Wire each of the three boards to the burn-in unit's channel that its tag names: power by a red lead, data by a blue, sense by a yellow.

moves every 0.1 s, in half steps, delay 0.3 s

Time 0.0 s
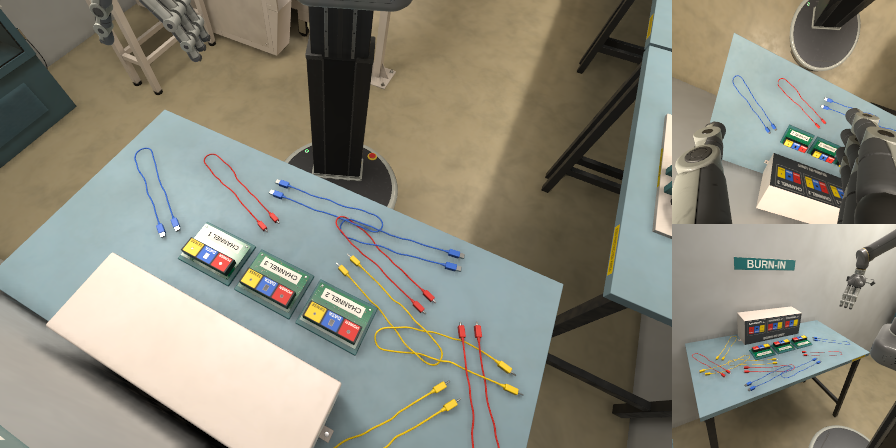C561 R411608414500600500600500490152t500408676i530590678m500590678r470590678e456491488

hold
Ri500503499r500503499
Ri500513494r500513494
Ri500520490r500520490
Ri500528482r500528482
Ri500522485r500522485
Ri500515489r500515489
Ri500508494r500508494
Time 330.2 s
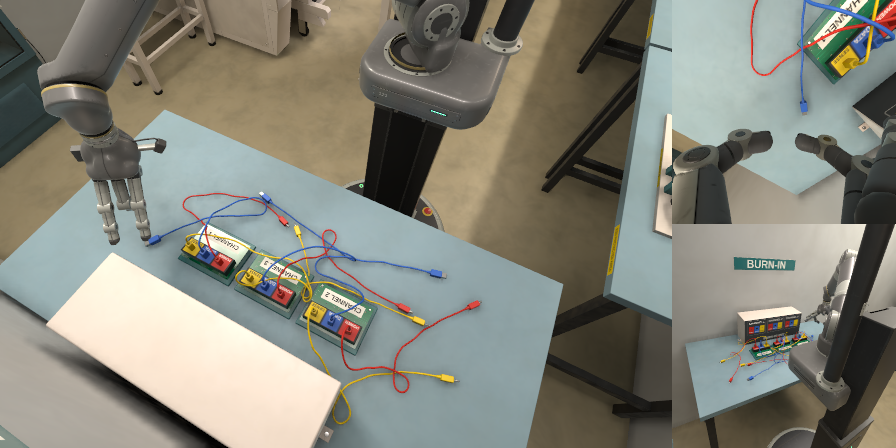C561 R386673368490599497521499402026t500474658i530625657m500524660r470625657e465547407

hold
hold
R499518491498498504500
R500536481494494509500
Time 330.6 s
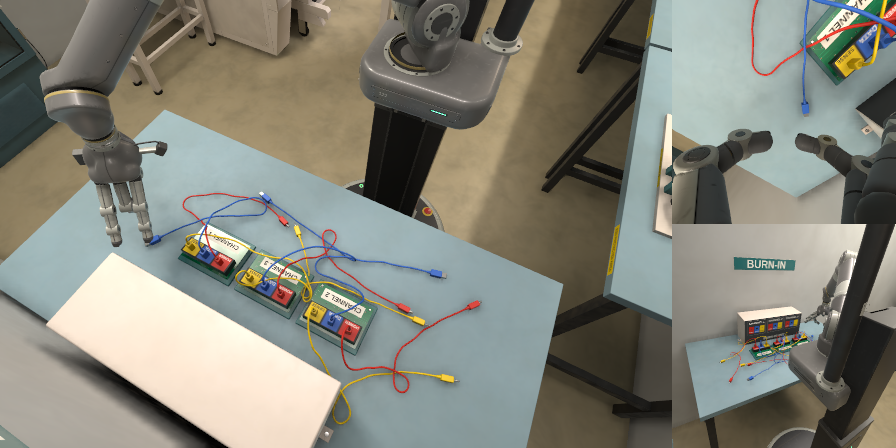C561 R386674368489599498521500402026t500474658i530625657m500524660r470625657e465548406

R503552475488490514500
R502558473483486522500
R504562472482482528500
R506562471479480531500
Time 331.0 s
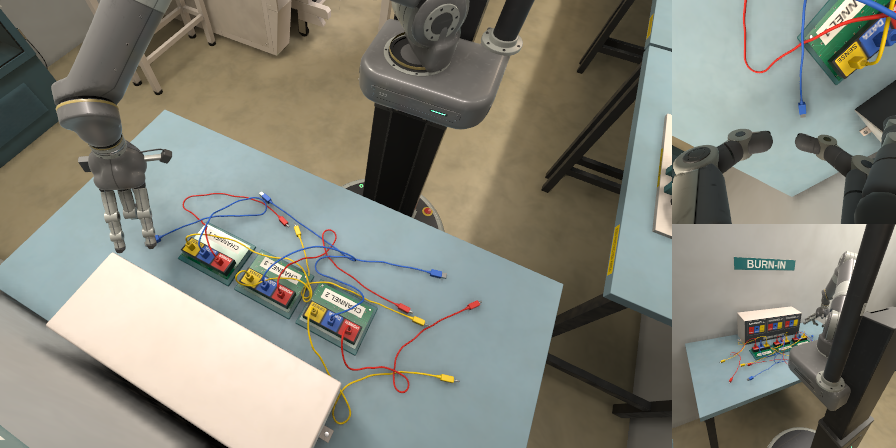C561 R386681365484598492526497403026t500474658i530625657m500524660r470625657e464550407

R505562474479480534500
R504558479479482534500
R505554481485486525500
R505554485492492514500
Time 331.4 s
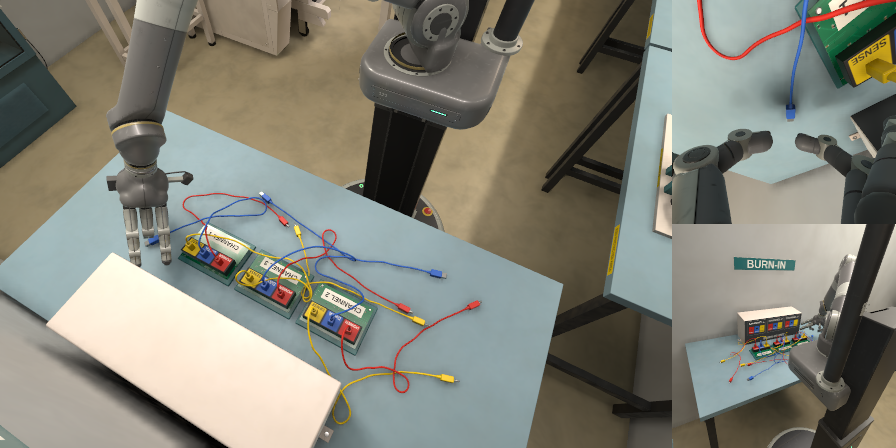C561 R386695359465590475540491409026t500474658i530624657m500524660r470623658e461554408

R504544491
R500530496t500504500m500497500
R501516497t500506500m500495500
Rr500499501
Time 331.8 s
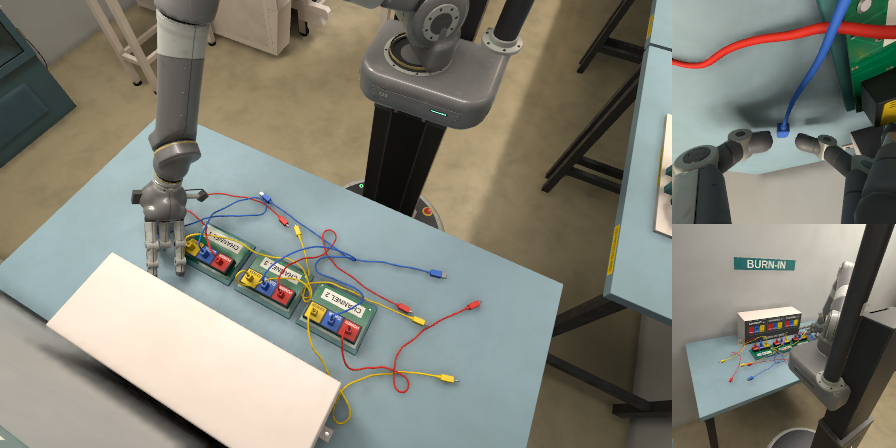C561 R386705355457583466548489413026t500474658i530624657m500524660r470626656e457562407

Rt500504500m500495500
R502510499t500503500m500495500
Rm500495500
Rt500498500m500499500
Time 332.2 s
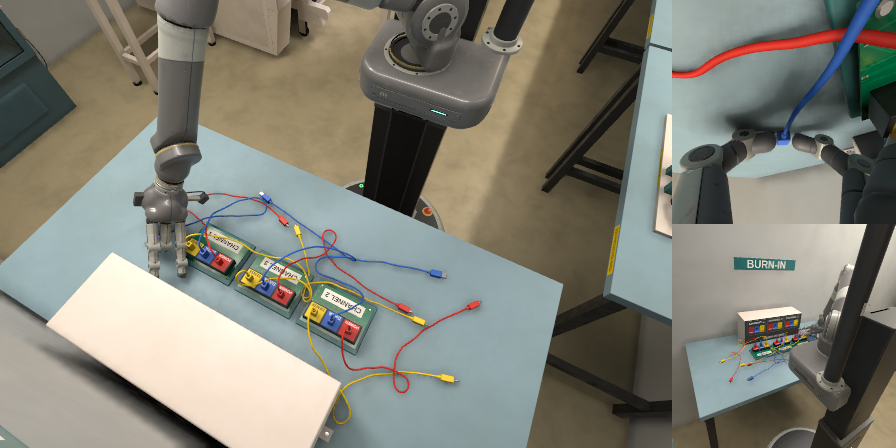C561 R386706355458583464548487413016t500480658i530627655m500518660r470626655e456564409

Rt500500499i500496504m500498498r500496503
Rt500501498i500493506m500496497r500493506
hold
Rt500503499i500493506m500496499r500493506
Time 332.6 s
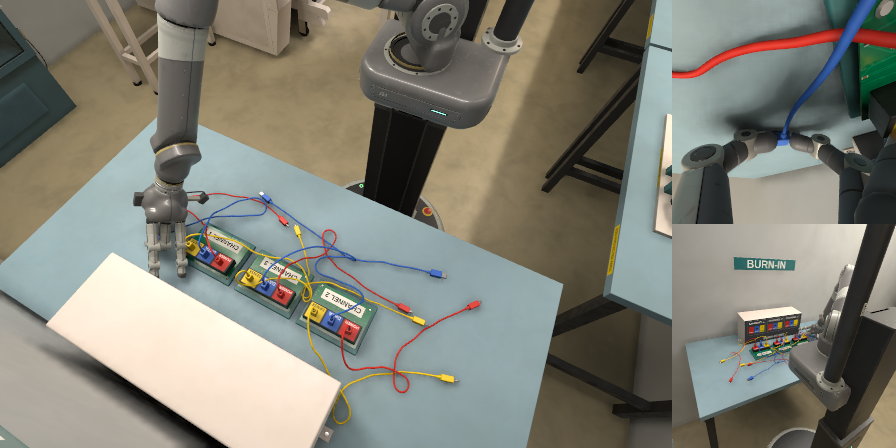C561 R386706355458583464548487413014t500479658i530627655m500517660r470626656e456564410

R502504499i500492506r500492506
R502498499i500492506
R500490500t500503499i500492506r500492506
R500486500i500492506m500496498r500492506
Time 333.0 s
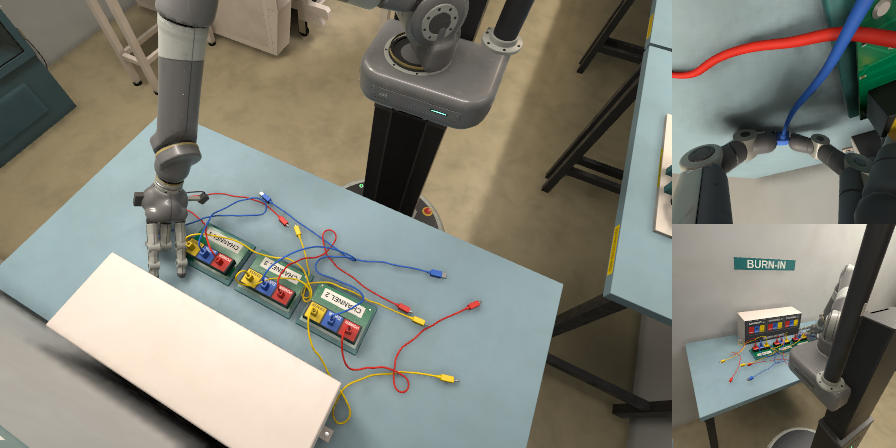C561 R386706355458583464548486413012t500480657i530622659m500516659r470621660e456564410

R500486500t500502500i500492505m500497499r500492505
R500488500i500494504m500498499r500493505
R498492501i500495503
Ri500498502r500499501
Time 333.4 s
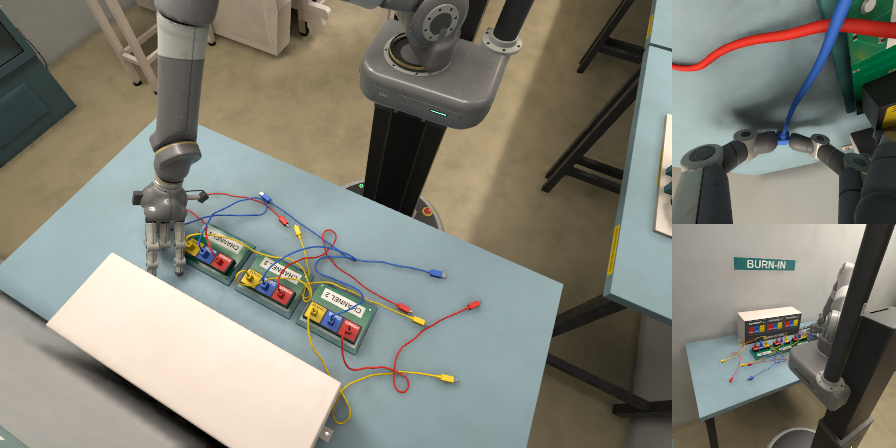C561 R386703355457583466548489413012t500480658i530611667m500516660r470610667e458561407

Ri500500501
hold
R500498500t500502499i500502499m500496499r500502499
R500486500t500504498i500499500m500493497r500501500
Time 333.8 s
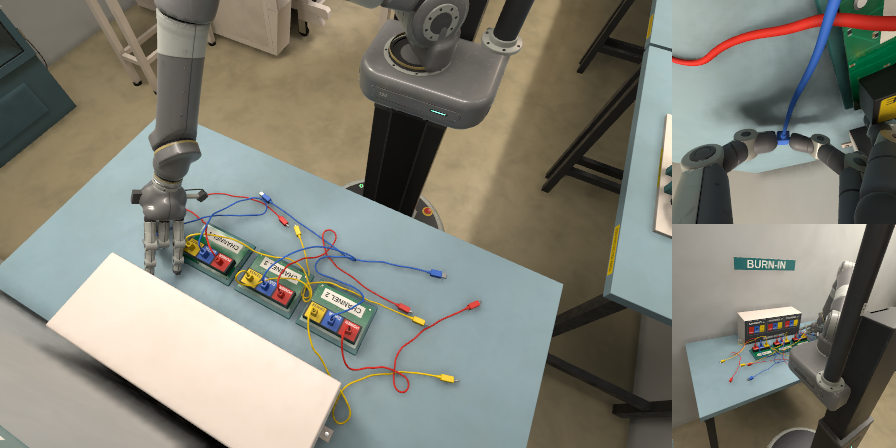C561 R386703355456583466548489413013t500480658i530609669m500516660r470608669e458560406

R502470499t500506497i500496502m500489495r500496503
R510448501i500493504r500493504
R519430505t500507497i500492505
R534420510498498504500t500508496i500492505m500489494r500495503
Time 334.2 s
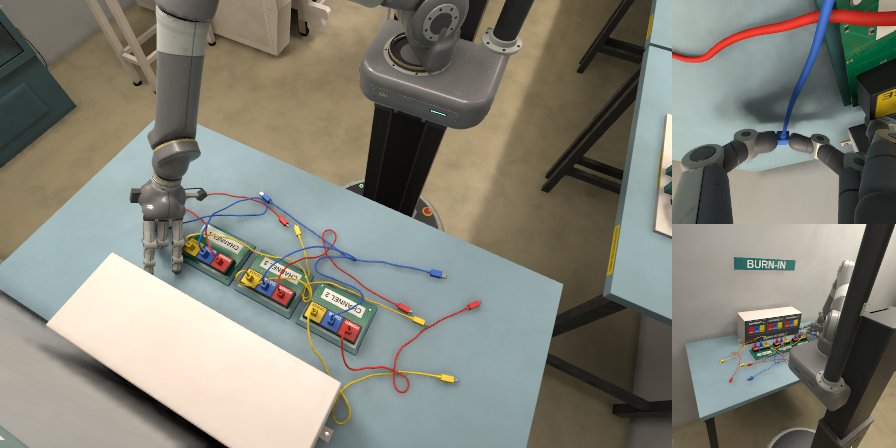C561 R386699355456583466548489413011t500480658i530608669m500515660r470609669e459557407

R551418514496498505500t500510495i500493504m500487493r500494503
R560420515498498504500t500511494m500484491r500494503
R562424514498496504500t500512494m500482490r500496502
R565426514500494504500t500513493i500498500m500480489r500496501
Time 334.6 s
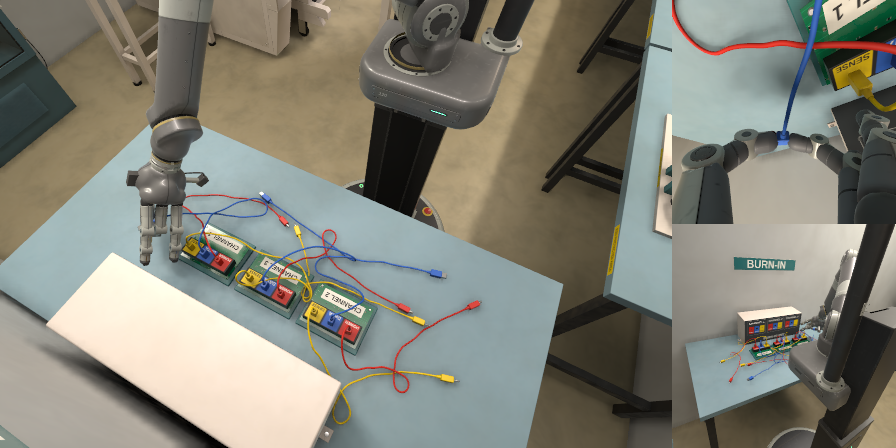C561 R395680357454581464549489413010t500481658i530599675m500515659r470600674e468542410

R568426515502494503500t500514492m500478487r500497501e570430523
R570428511503492505500i500498500e575434520
R571430508502492508500e582440511
R573438497503490510500i500499501e585446505
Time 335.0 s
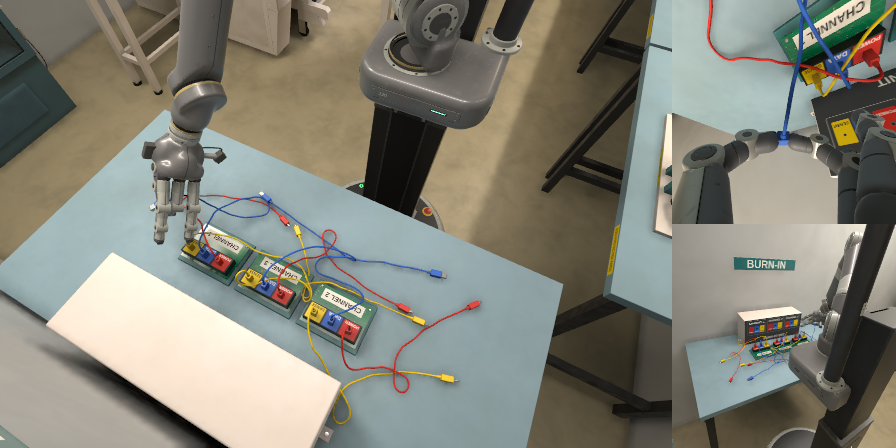C561 R408666360453580463552491415010t500482658i530596676m500514659r470595676e483525414

R578446485505486509500e582454499
R580458470504482507500
R579472457503482505500
R574490445502480503500
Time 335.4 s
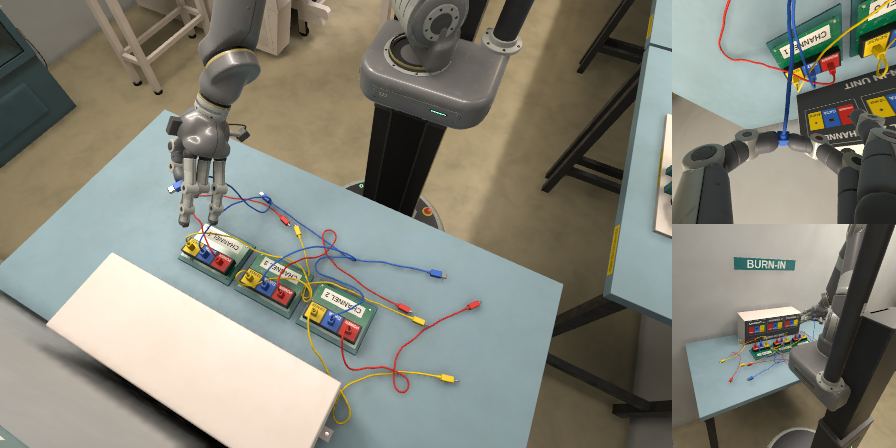C561 R425651360451578461559497419010t500482658i530595676m500514659r470595676e501513415

R571500436503480501500t500511493i500499500m500482490r500498501
R566506432502480499500t500510495i500498500m500485493
R567510429500478500500t500506497i500498501m500490496r500497501
R567512429499478498500r500499500
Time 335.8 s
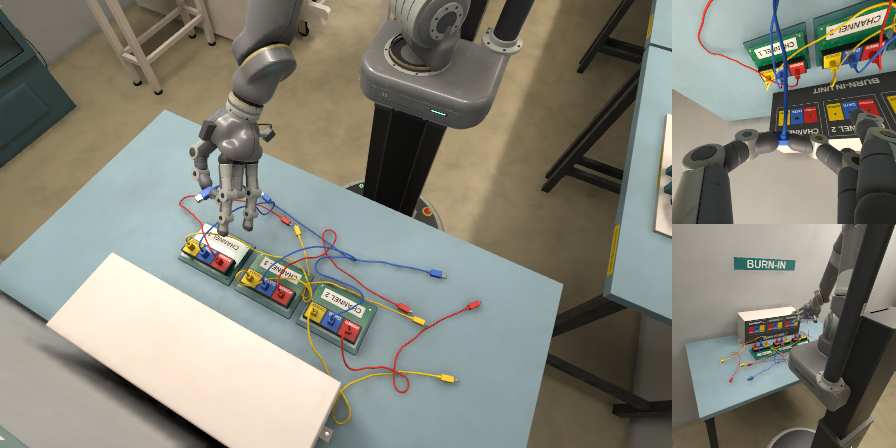C561 R441648348454577455570500429010t500482658i530594677m500514659r470595676e511510411

R565512430499480498500i500501500m500490495
R562512429499480498500r500502499
R564512428497480499500
R565512430497480499500
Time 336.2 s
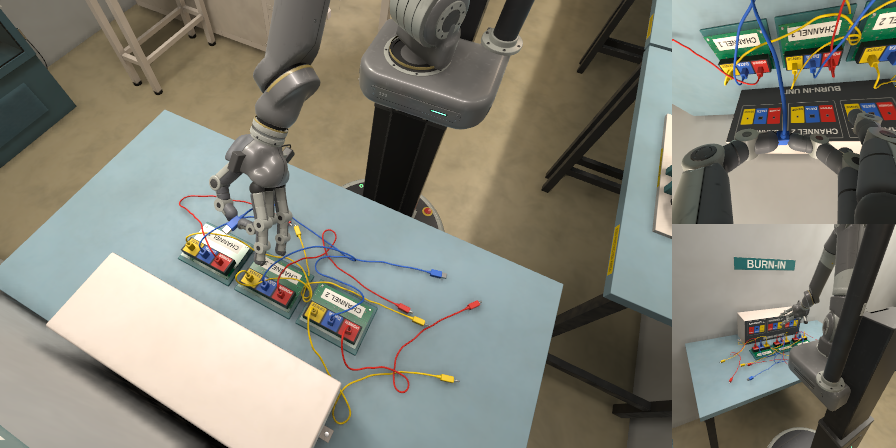C561 R458651331463577448582500442010t500481658i530593677m500515660r470593677e513510405

R565510430496482498500e494512471
R565512430496482498500e491514470
R562512429496482498500t500507496i500501499m500488494e494516466
R561514428496484498500m500490494e492520460
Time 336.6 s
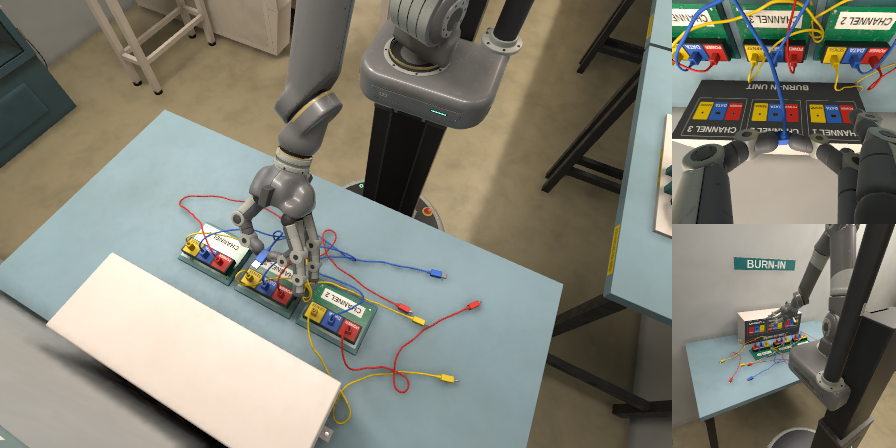C561 R471653316471576443588499453011t500481658i530593677m500515660r470594676e513513397

R557518428495486496500e490524457
R539524434495490496500e485530456
R522528444495494496500t500508496m500487494r500501500
R507524461t500509495m500485492
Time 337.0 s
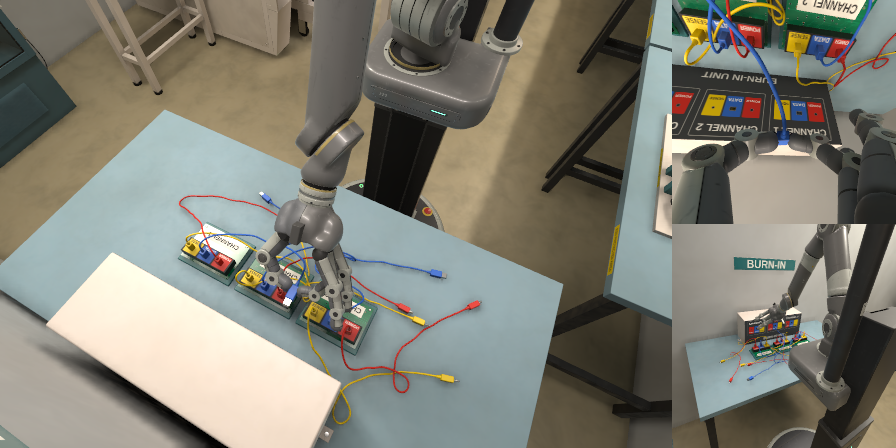C561 R486657298480575437594495465011t500481658i530594676m500515660r470594676e512517388

R498518478t500511494m500483491
R497510490r500499500
Rt500507496i500498501m500489494r500497501
Ri500499501m500490495r500499501
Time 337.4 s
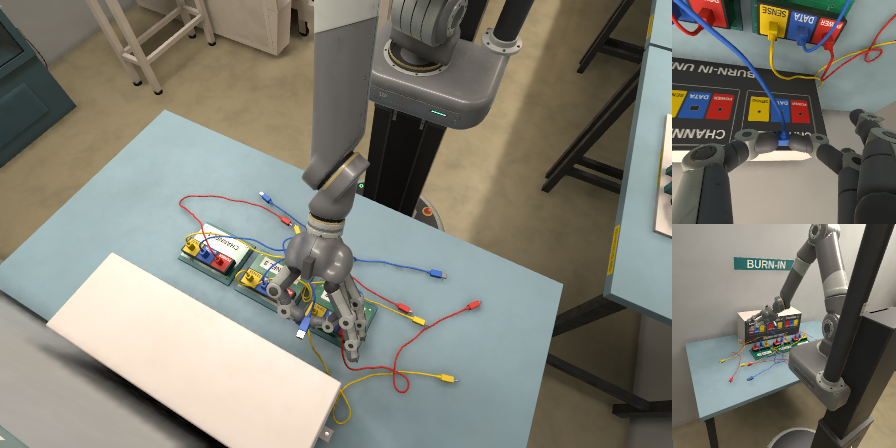C561 R487662291482575436594494467010t500481658i530594676m500515660r470595676e508523381

hold
Ri500501500r500501500
hold
hold
R500516500
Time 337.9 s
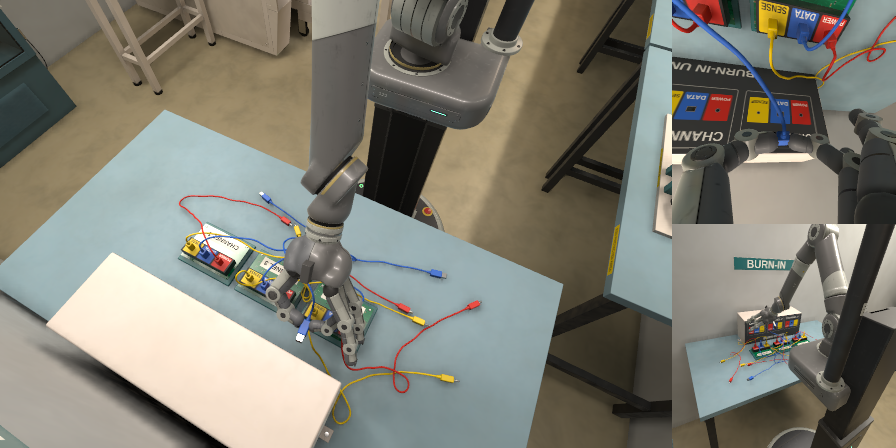C561 R487662291482574435594493467010t500481658i530594677m500515660r470594677e508523381

R499532498499502498500
R497544495
R497548495498502497500
R499546494
R497538490
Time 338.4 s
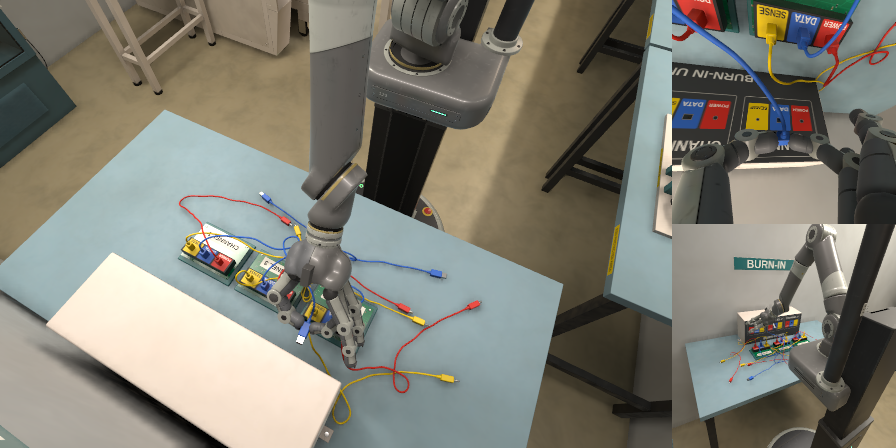C561 R486668290483574435594493466010t500481658i530594677m500515660r470594677e505527376

R493526485
R495514484
R496504486
R495500489
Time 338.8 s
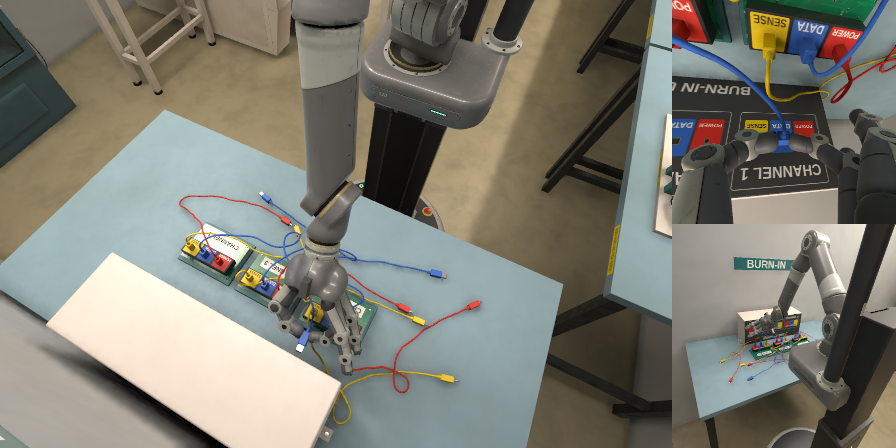C561 R485677288483574435594491466010t500481658i530594677m500515660r470594677e501534371

R497498490
R497498495
R499500498
hold
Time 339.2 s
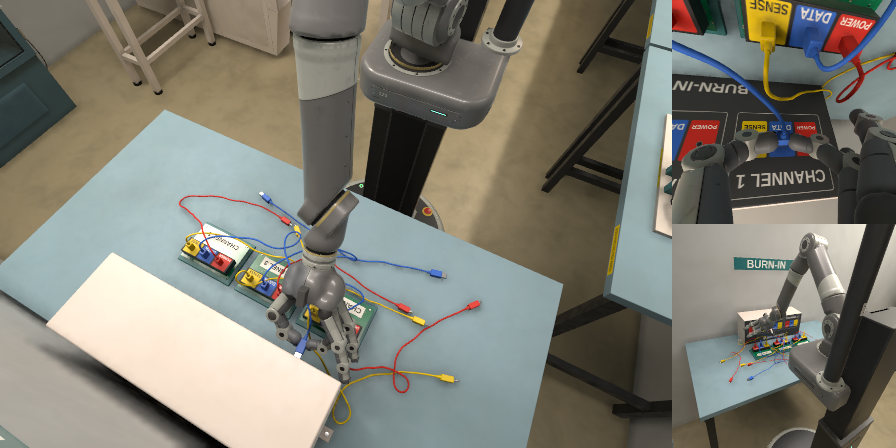C561 R485677285483574435594491466010t500481658i530594677m500515660r470594677e501536370

hold
R496498493
R495498489
R497500490m500488494
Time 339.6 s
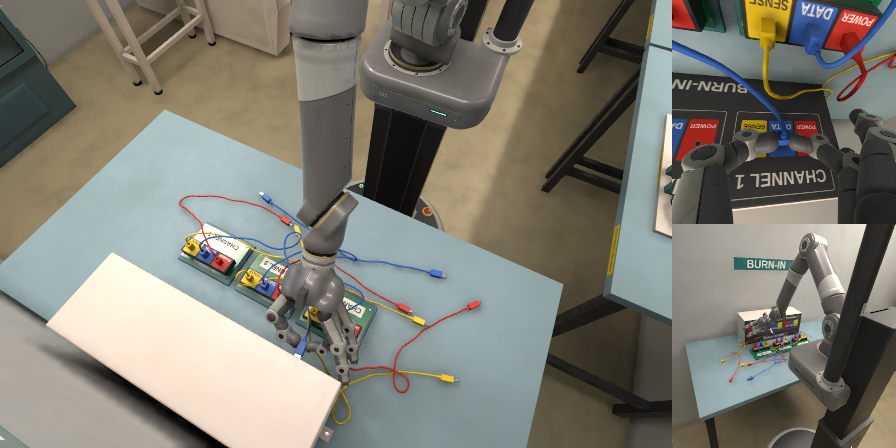C561 R484677285483574435594491466010t500481658i530594677m500515660r470594677e501536369

Rt500508496m500486493
R496500493499502498500t500510495m500484492
Rt500511494m500482490
Rt500513493m500480489
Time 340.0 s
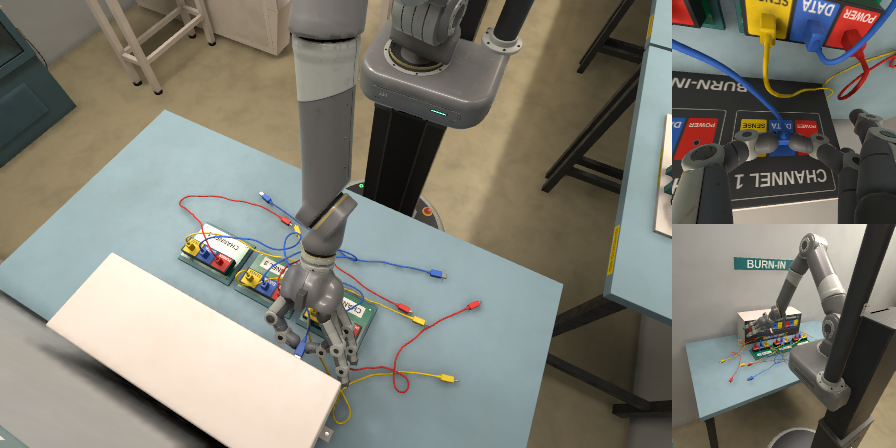C561 R484677284483574435594491466010t500481657i530594677m500515659r470594677e501536369

Rt500516491m500475485
R499498498t500518489m500471481
R500500500t500514492m500477487
R501500502t500505497m500492496
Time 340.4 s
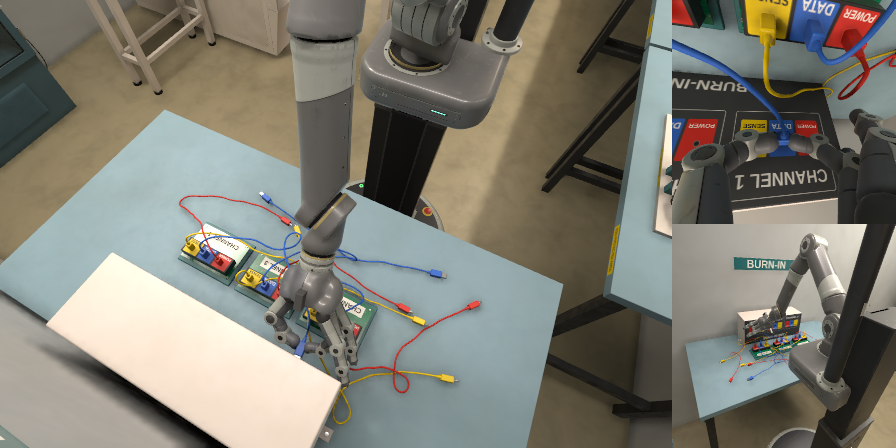C561 R484677284484574435594491466010t500482657i530594677m500515659r470595676e500536370

Rt500499500m500501500
Rt500498500m500502500
Rt500496500m500503500
hold
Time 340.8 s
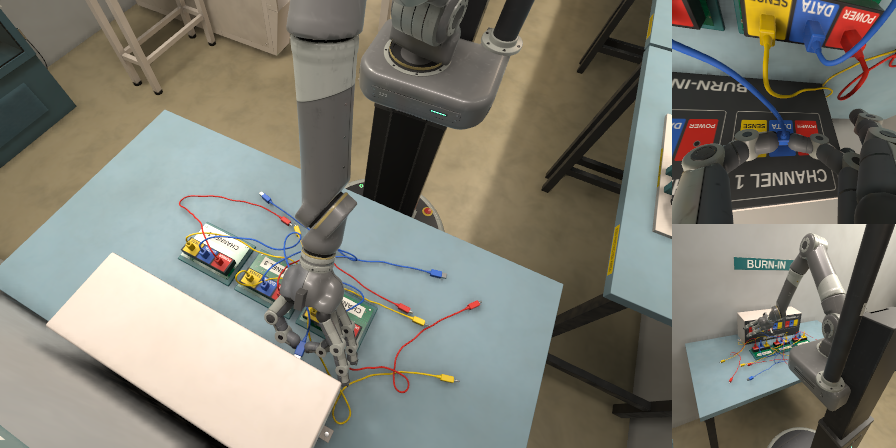C561 R484677284483574435593491466012t500481658i530594677m500516660r470595676e501536370

Rt500497500m500502500
hold
Rt500499500
hold
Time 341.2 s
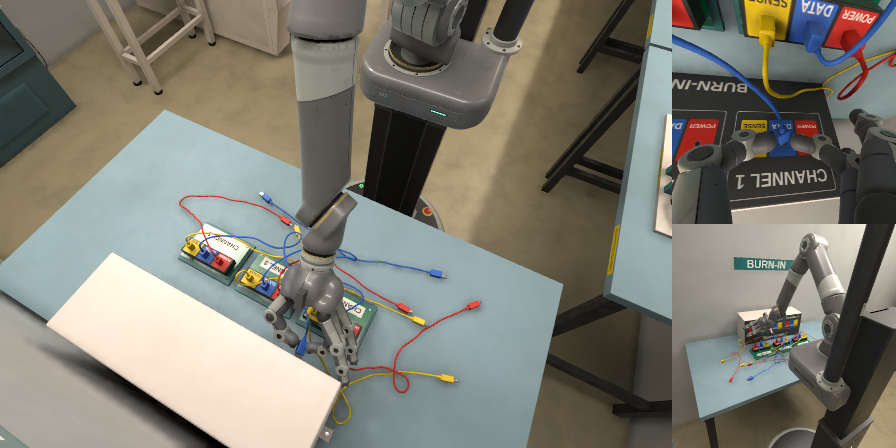C561 R484677284483574435593491466018t500477657i530594677m500519660r470595676e501536370

hold
R502500508497502495500t500501500
R507502515494502490500e464506522
R508504516492502486500i500507497m500501500r500507497e449512528
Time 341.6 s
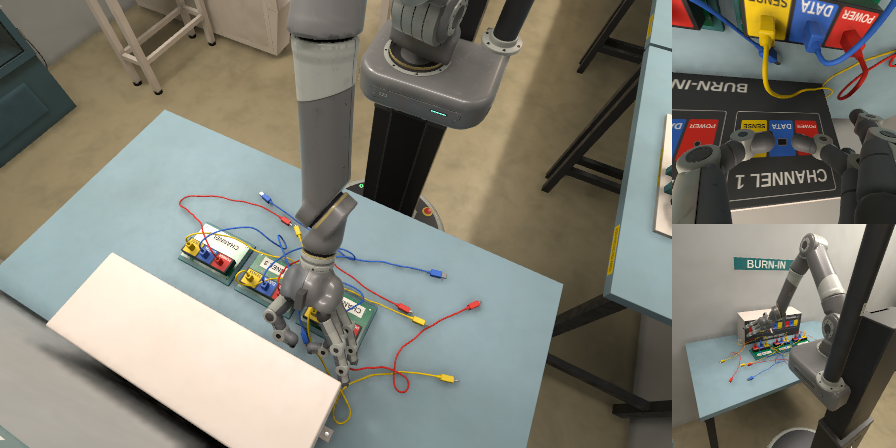C561 R484677284483574435593491466019t500477657i530594677m500519660r470595676e501536370

R508506514491504485500t500500501i500517491r500517491
R508508509492504486500t500499500i500523486r500517491
R508508505494500490500i500520486m500501500r500516490
R504506502496500493500i500514490r500512491
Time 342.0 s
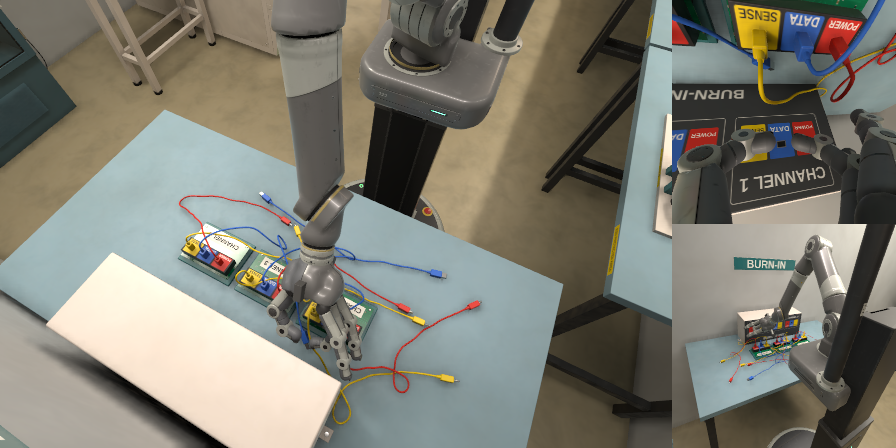C561 R486678287488571431591480464019t500478657i530601674m500520660r470601674e492538375

Ri500509493r500511490
Rr500507494
Rt500504500i500503498m500496500r500506494
Rt500505500m500495500r500504497
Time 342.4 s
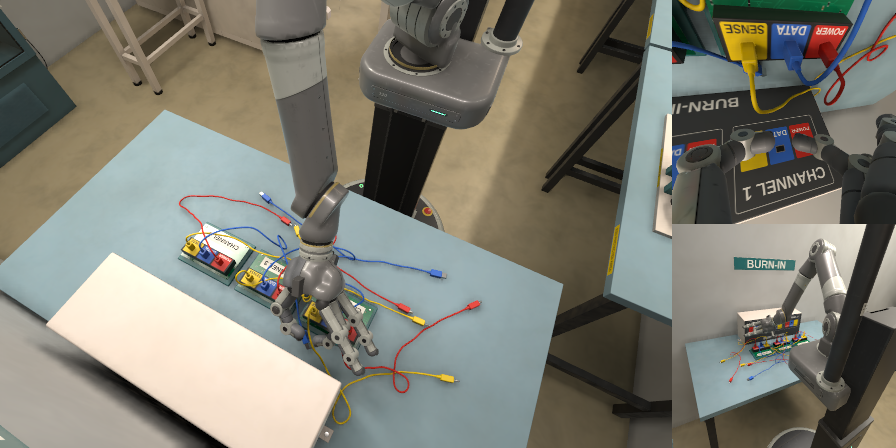C561 R487679288492570429590474464020t500477657i530622659m500520660r470618662e487541377

hold
Rt500504500m500495500
Rm500495500
Rt500503500m500495500
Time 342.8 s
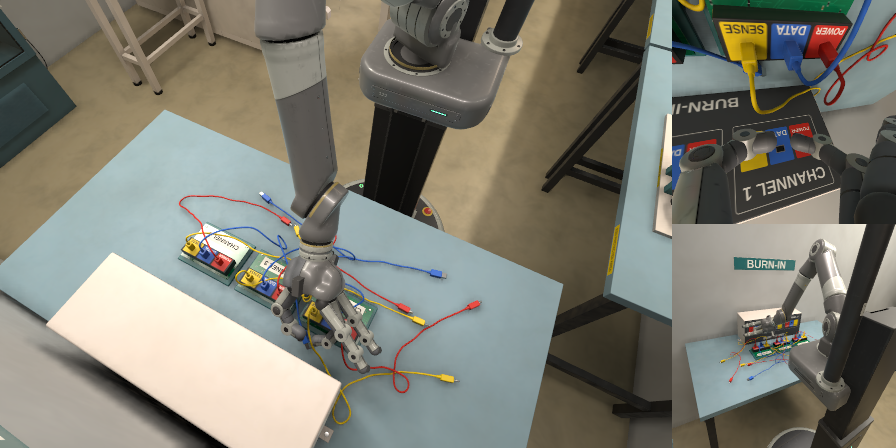C561 R487679288492570429590474464013t500481657i530624658m500516660r470625656e487541377

Rt500504500m500495500
Rt500504500m500495500
Rt500504500m500495500
Rt500504500m500497500
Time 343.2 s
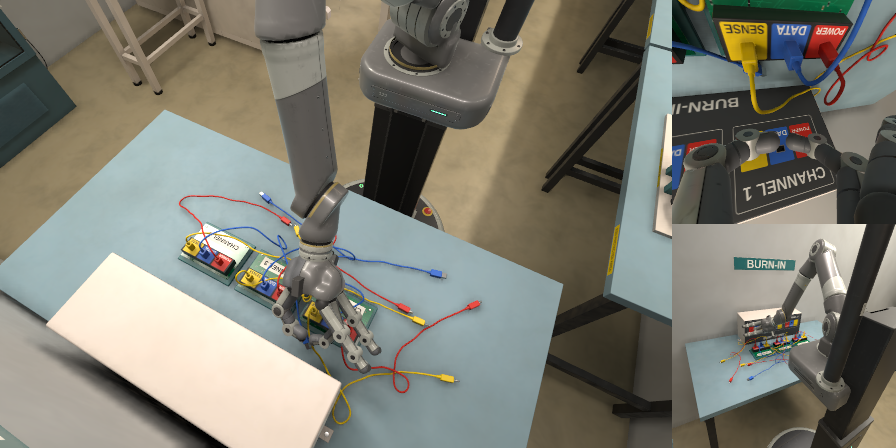C561 R487679288492570429590474464004t500484658i530624658m500511660r470625657e487541377

Rt500504500
R497498495t500505500
R495498489t500501499i500499500m500496498r500499501
R494500487t500501499i500497502r500496504
R494502487t500501498i500496503r500494505
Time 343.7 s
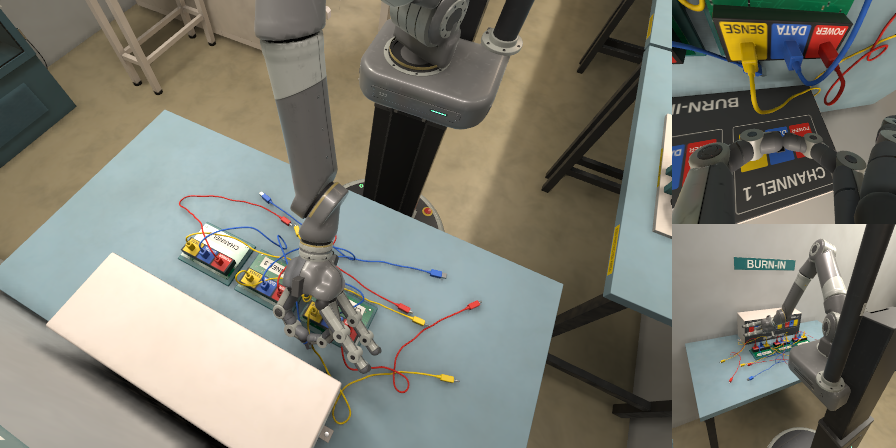C561 R487679287492570429590474464000t500488658i530624658m500508661r470625657e487541377

R494502487i500498502r500494505
R495502489r500495504
R496500493i500502499r500495504
R497500495t500501499r500495504
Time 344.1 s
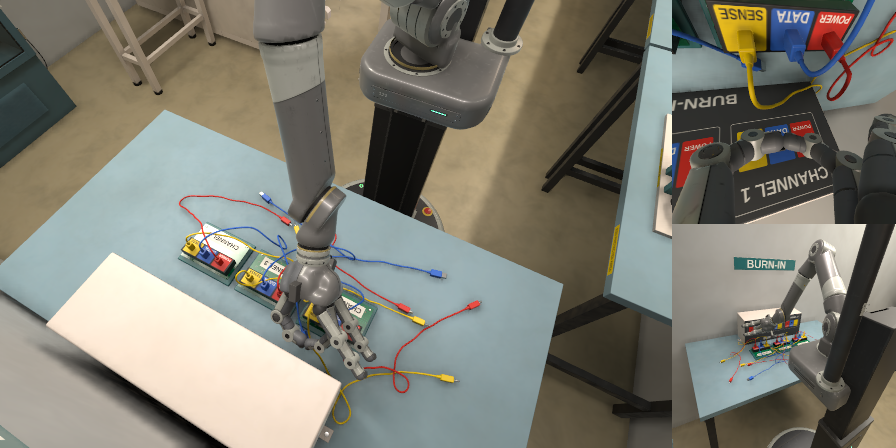C561 R485679284492570429590474464000t500488658i530615665m500507660r470619661e487542376

R498500497m500497498
Ri500499500
Ri500498501
Rt500501499i500497502
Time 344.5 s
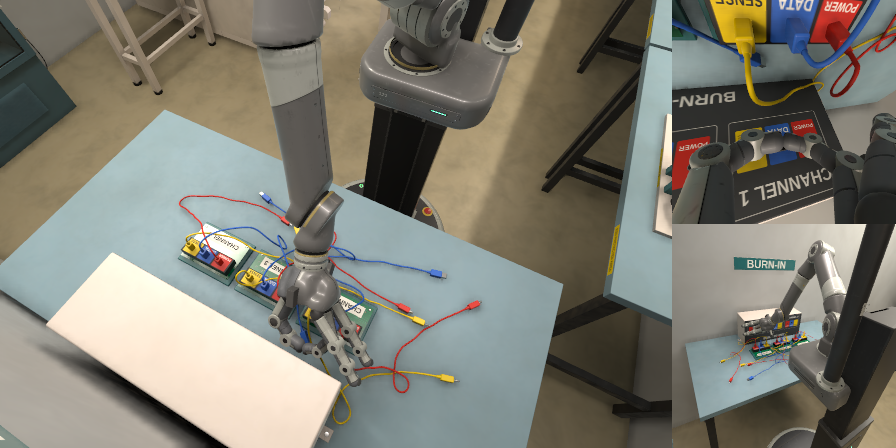C561 R485679283492570429590474464000t500488658i530617664m500507660r470615665e487542375

R500496500502498499500i500496503m500498499
R496484509505494501500t500497499i500501500m500503499r500503498
R491470520511488503500t500491500i500507495m500511500r500508494
R488466533521478504500t500486501i500511491m500517500r500509493
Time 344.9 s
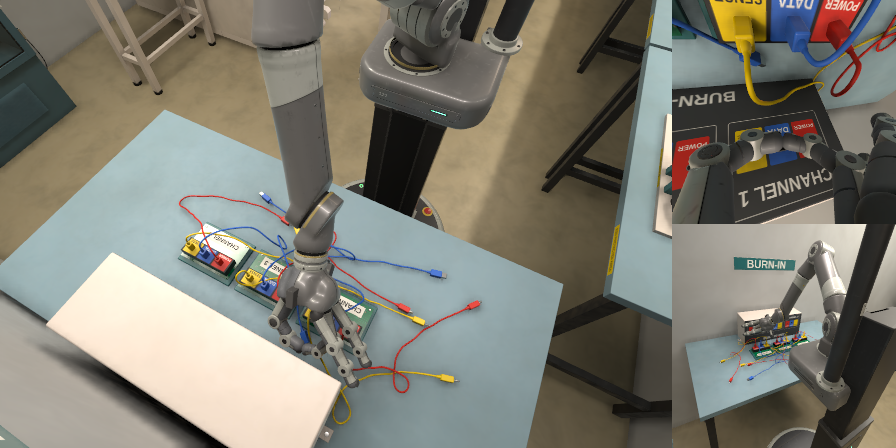C561 R485679283492570429590474465000t500487658i530614666m500507660r470614666e487542375

R482466544529468506500t500488501i500507494
R475466555534464510500i500505496r500505495
R471466564534462514500t500497500i500505496
R472464569535462516500i500503497m500501500e480484566
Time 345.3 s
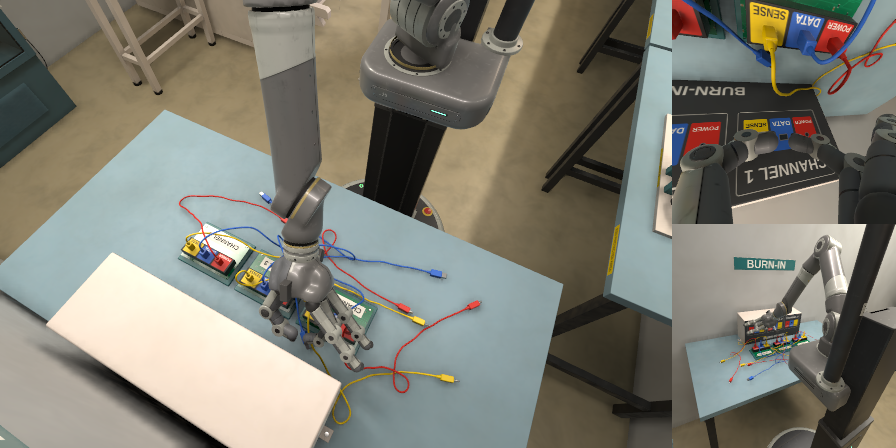C561 R482672292501581442596483479024t500475658i530621660m500522660r470622659e485535386

R473466568537464515500
R478470560539464514500i500501499
R480476552539464514500i500504497
R485482537534468510500
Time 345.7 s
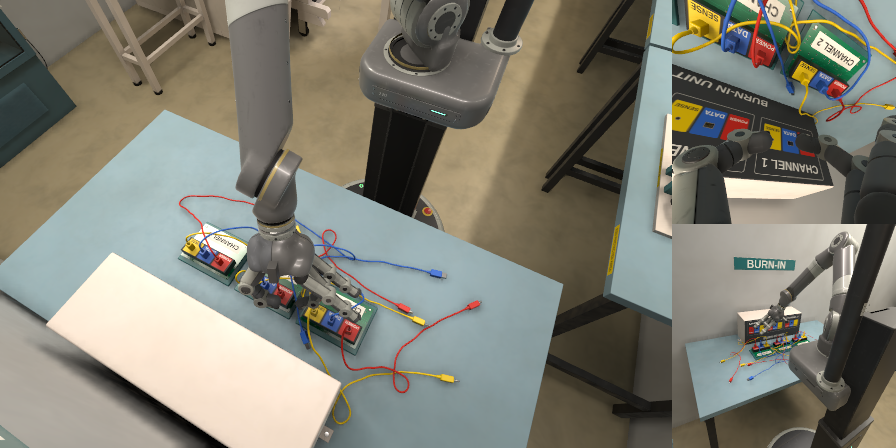C561 R476664307503594466600498505028t500473658i530622660m500524660r470624657e481531400

R491488524529474506500i500502498
R495496515520482502500
R498502508513490502500
R499504505507496500500
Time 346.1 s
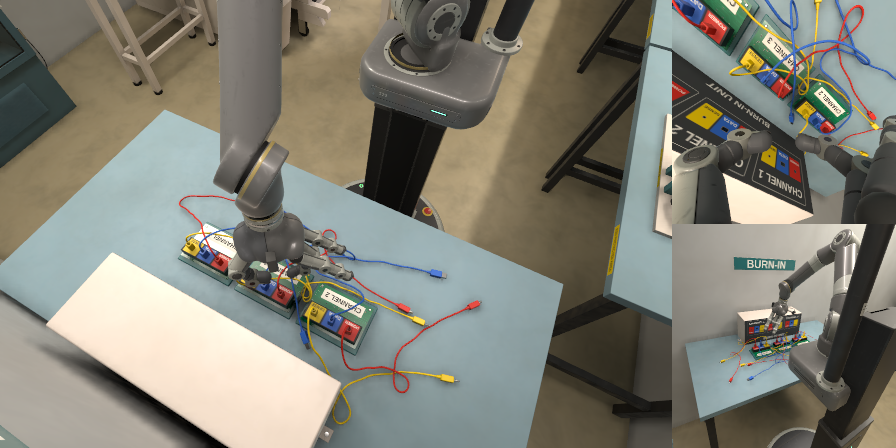C561 R473661315502599489596501527028t500473658i530625657m500524660r470625657e483530399

hold
R500500500
hold
hold
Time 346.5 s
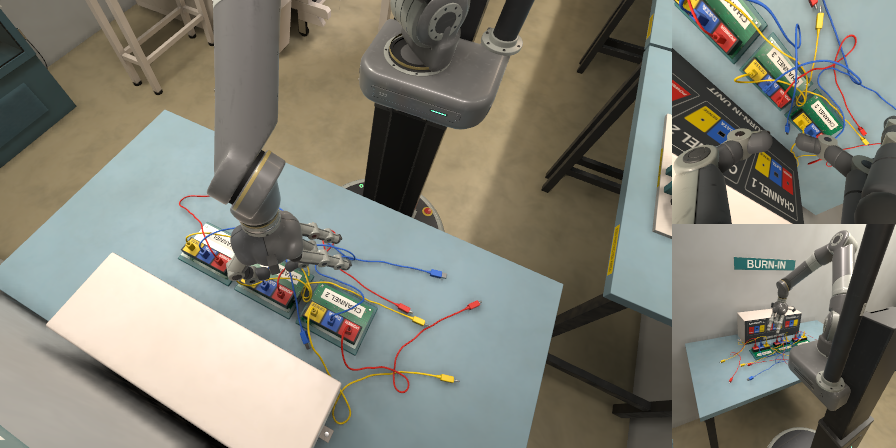C561 R473662316502600494595500530028t500473658i530625657m500524660r470625657e483531397

R498492520500498496500
R494488544500494488500
R489498575501492483500
R487514594502492480500
R489524589501492478500
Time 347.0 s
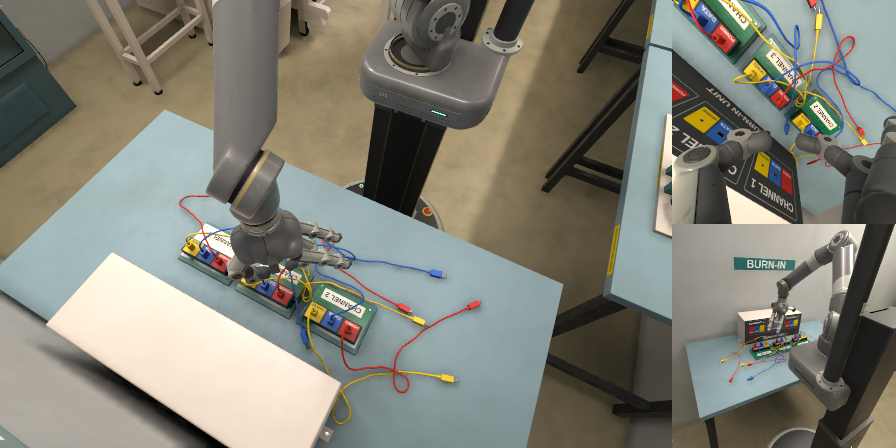C561 R472660319505600494595497531028t500473658i530625657m500524660r470625657e481530402

R492526571499492479500
R493528542501494486500
R498526515
R501518502
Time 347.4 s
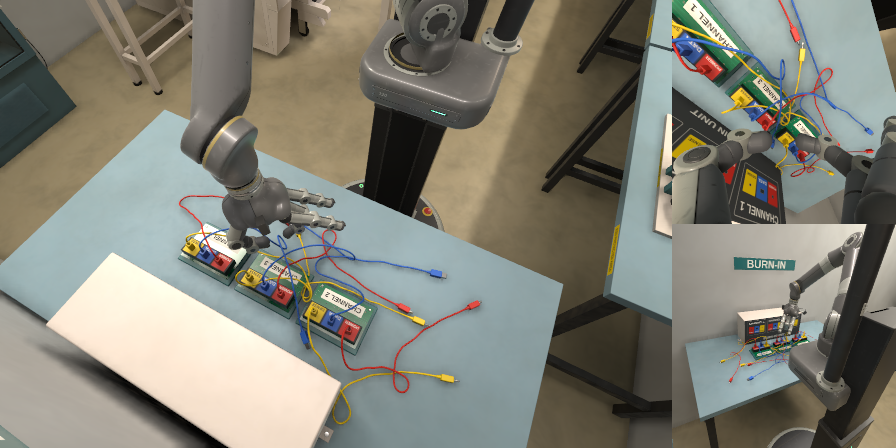C561 R470664338520598495591484537028t500473658i530625657m500524660r470625657e474533416

hold
hold
hold
hold
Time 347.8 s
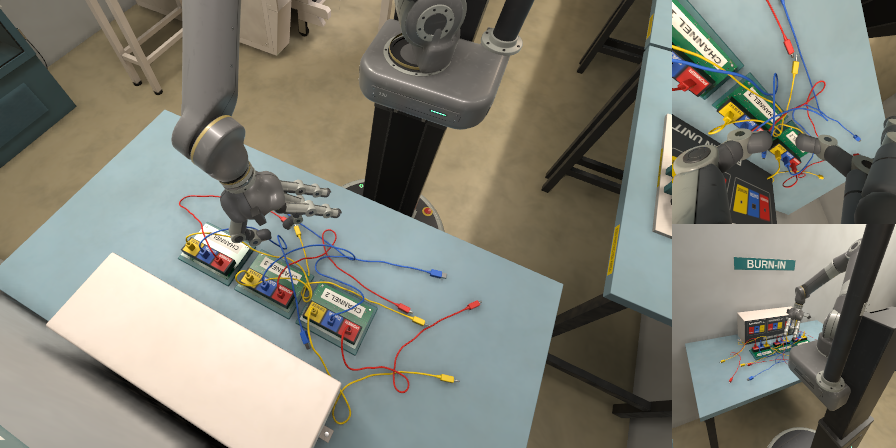C561 R470668341524597496590479539028t500473658i530625657m500524660r470625657e471536417

hold
R498512501
R498528501
R500544500
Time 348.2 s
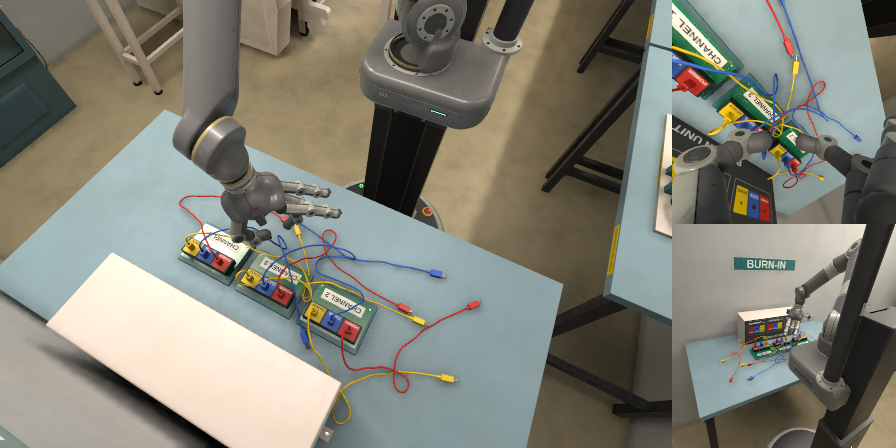C561 R470668342524597496590480539028t500473658i530625657m500524660r470625657e471536417

R500554500
R501558502
R501558502
R501552502500500500500
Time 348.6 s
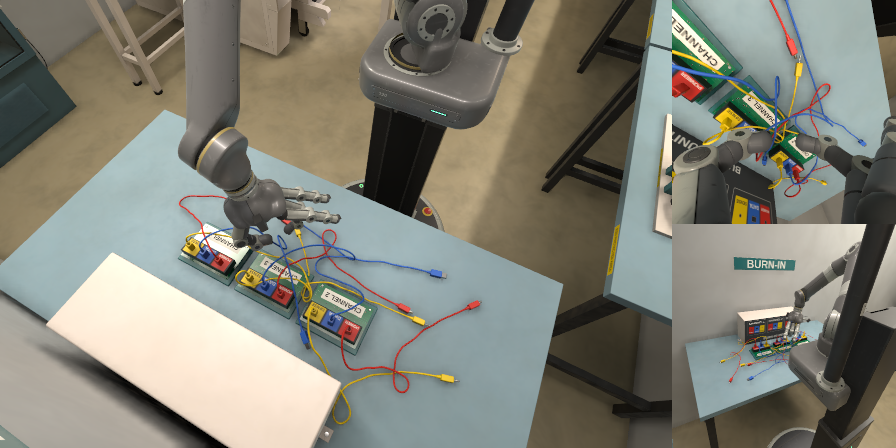C561 R470677342524597496590479539028t500473658i530625657m500524660r470625657e468541414

R501542502
R500528500
R500518500
R500510500
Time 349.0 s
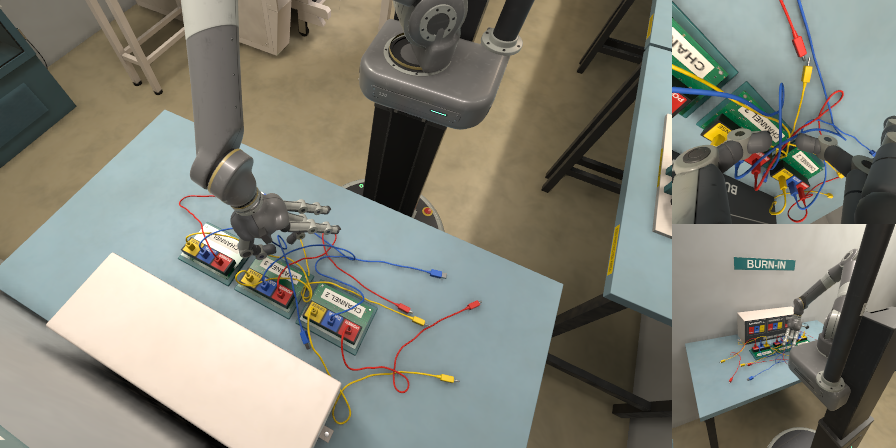C561 R470689342525597496590479539028t500473658i530625657m500524660r470625657e464548410

hold
hold
Rt500504500m500496500
Rt500505500m500495500
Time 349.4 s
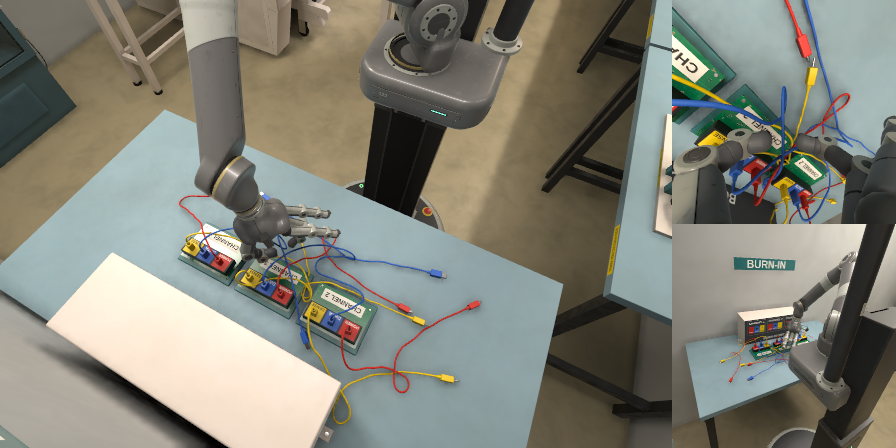C561 R470691342524597496590479539028t500473658i530625657m500524660r470625657e463550409

Rt500505500
Rt500504500m500495500
Rt500503500m500495500
Rt500503500m500495500
Rt500504499m500495500
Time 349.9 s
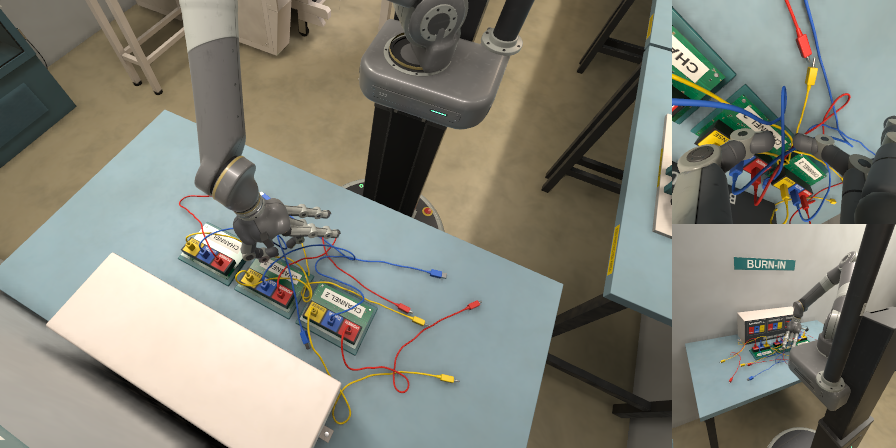C561 R470691342524597496590479539018t500478658i530625657m500519660r470625657e463550409

Rm500495500
Rt500504500m500495500
Rt500504500m500495500
Rt500504500m500495500
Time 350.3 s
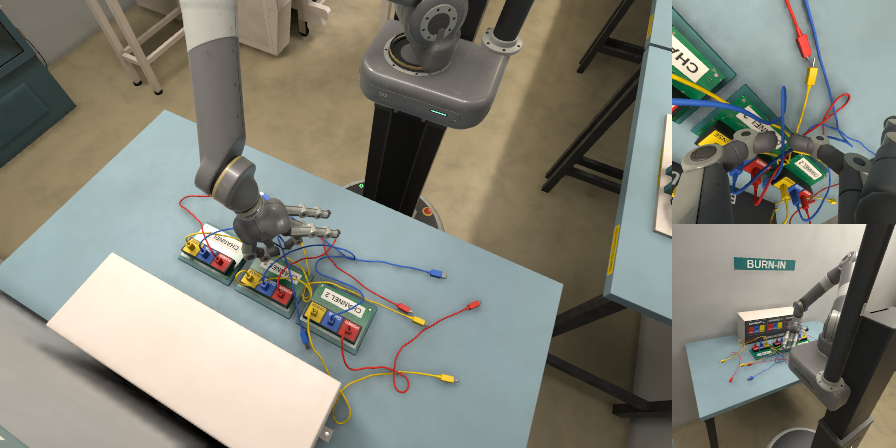C561 R470691342524597496590479539010t500481658i530625657m500514660r470625657e463550409

Rt500504500m500495500
Rt500505500m500495500
Rm500494500
Rt500505497i500499501m500493496r500499501
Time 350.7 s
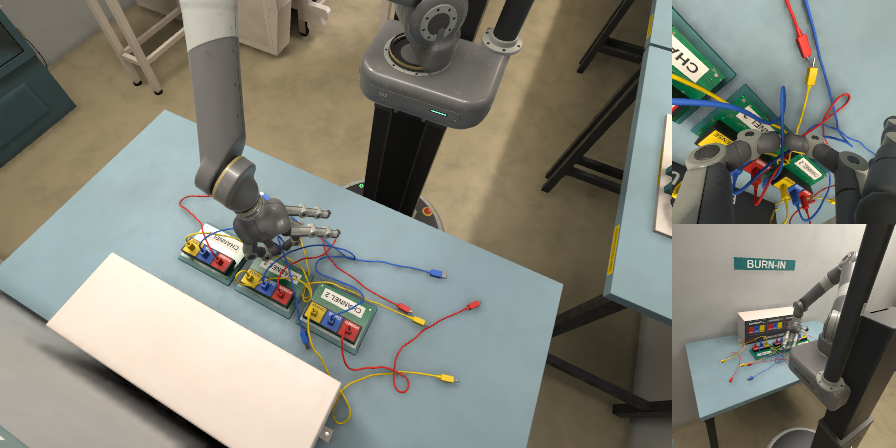C561 R470691342524597496590479539001t500485658i530625657m500509660r470625657e463550409

Rt500513491i500494505m500480486r500496504
Rt500520486i500493506m500470477r500493506
Rt500521485i500493506m500468475r500493506
Ri500492506m500470477r500492506
